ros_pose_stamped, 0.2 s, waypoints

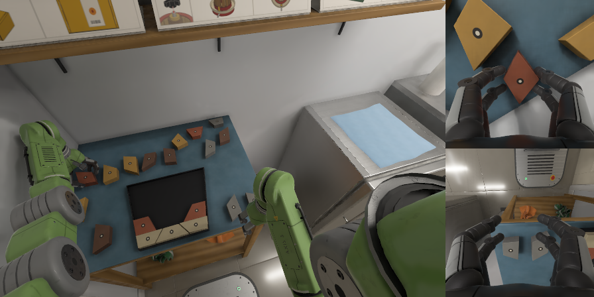R 274 -189 66, 0 0 -100, 0 100 0, 60, tips 18 -38 146, 18 38 147, -18 38 147, -18 -38 147. L 643 400 28, 0 0 -100, -75 66 1, 47, tips 18 31 146, 18 -32 146, -18 -31 147, -18 32 146. Base. Camera 106 -20 723, 59 -17 -79, -28 -96 0
right_pose: {position: {x: 0.2737, y: -0.1894, z: 0.0656}, orientation: {x: 0.000, y: -1.000, z: 0.000, w: 0.001}}
right_gripper: {position: 0.0597}
right_thumb: {thumb_x: 0.0184, thumb_y: -0.0380, thumb_z: 0.1464}
right_index: {index_x: 0.0184, index_y: 0.0378, index_z: 0.1466}
right_middle: {middle_x: -0.0184, middle_y: 0.0378, middle_z: 0.1466}
right_ring: {ring_x: -0.0184, ring_y: -0.0378, ring_z: 0.1466}
left_pose: {position: {x: 0.6428, y: 0.4003, z: 0.0281}, orientation: {x: 0.413, y: -0.911, z: -0.002, w: 0.001}}
left_gripper: {position: 0.0471}
left_thumb: {thumb_x: 0.0184, thumb_y: 0.0313, thumb_z: 0.1463}
left_index: {index_x: 0.0184, index_y: -0.0317, index_z: 0.1463}
left_middle: {middle_x: -0.0184, middle_y: -0.0315, middle_z: 0.1466}
left_ring: {ring_x: -0.0184, ring_y: 0.0316, ring_z: 0.1465}
base: {forward: 0.0000, left: 0.0000, turn_left: 0.000}

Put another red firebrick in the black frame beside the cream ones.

right_pose: {position: {x: 0.2734, y: -0.1893, z: 0.0657}, orientation: {x: 0.000, y: -1.000, z: -0.001, w: 0.001}}
right_gripper: {position: 0.0596}
right_thumb: {thumb_x: 0.0184, thumb_y: -0.0378, thumb_z: 0.1464}
right_index: {index_x: 0.0184, index_y: 0.0372, index_z: 0.1466}
right_middle: {middle_x: -0.0184, middle_y: 0.0372, middle_z: 0.1466}
right_ring: {ring_x: -0.0184, ring_y: -0.0372, ring_z: 0.1466}
left_pose: {position: {x: 0.6425, y: 0.4002, z: 0.0239}, orientation: {x: 0.413, y: -0.911, z: -0.002, w: -0.001}}
left_gripper: {position: 0.0157}
left_thumb: {thumb_x: 0.0184, thumb_y: 0.0150, thumb_z: 0.1413}
left_index: {index_x: 0.0184, index_y: -0.0077, index_z: 0.1388}
left_middle: {middle_x: -0.0184, middle_y: -0.0079, middle_z: 0.1391}
left_ring: {ring_x: -0.0184, ring_y: 0.0080, ring_z: 0.1390}
base: {forward: 0.0000, left: 0.0001, turn_left: 0.000}
